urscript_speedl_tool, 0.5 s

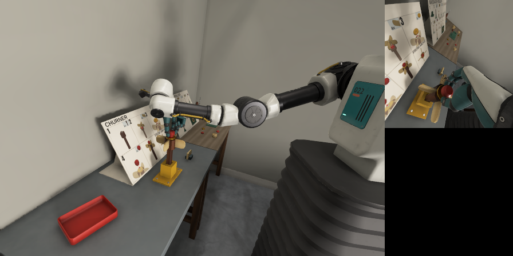R -58 329 716, 0 100 0, 45 0 89, 28, tips 15 24 125, 24 66 126, 7 68 126, -10 40 66, -21 39 60. Base. Camera 563, 4 38 92, 99 -11 0

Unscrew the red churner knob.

speedl(in_tool([0.001, 0.000, 0.000, 0.01, 0.00, -0.65]), a=5)
rq_move(230)
set_thumb([0.001, 0.031, -0.009])
set_index([-0.002, -0.012, -0.003])
set_middle([-0.001, -0.020, -0.006])
set_ring([0.000, 0.000, -0.011])
set_little([0.002, 0.002, -0.010])
set_base([0.000, 0.000, 0.000])
